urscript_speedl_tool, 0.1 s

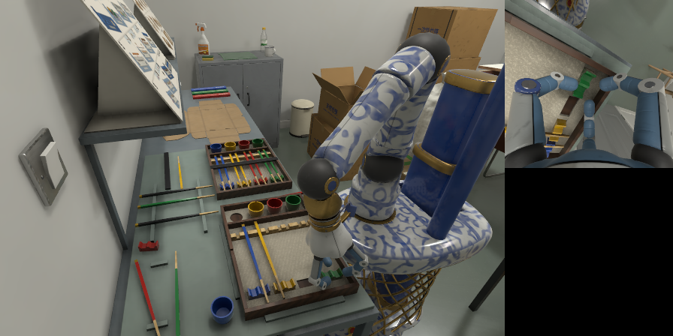R 179 526 386, 25 97 -8, 23 -13 -96, 37, tips 0 -26 133, 22 13 132, -23 14 133. Base. Camera 569, 0 54 84, 100 0 0

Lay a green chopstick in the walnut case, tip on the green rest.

speedl(in_tool([0.000, 0.000, 0.000, 0.00, 0.00, 0.00]), a=5)
rq_move(191)
set_thumb([0.000, 0.000, 0.000])
set_index([0.000, 0.000, 0.000])
set_middle([0.000, 0.000, 0.000])
set_base([0.000, 0.000, 0.00])
